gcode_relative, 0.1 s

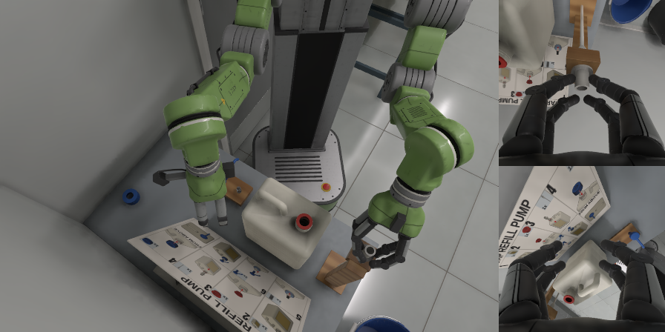R 483 -300 1040, 16 -5 -99, -97 -18 -15, 56, tips 19 -36 146, 18 36 147, -18 36 146, -18 -36 147. L 586 20 1014, 51 -26 -82, 45 89 0, 17, tips 18 16 146, 18 -17 147, -18 -11 145, -18 11 145. Base. Camera 689 -198 1657, -43 -3 -90, 1 100 -4

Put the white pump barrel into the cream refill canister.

T1 G91 G1 X0.0 Y0.0 Z0.0 A0.0 B0.0 C0.0 S56.4
T2 G91 G1 X-0.2 Y0.2 Z10.7 A0.0 B0.0 C0.0 S2.3
T2 M100 (thumb) 0.0 -0.9 -1.0
T2 M100 (index) 0.0 1.3 -1.7
T2 M100 (middle) 0.0 0.9 -1.0
T2 M100 (ring) 0.0 -0.9 -1.0
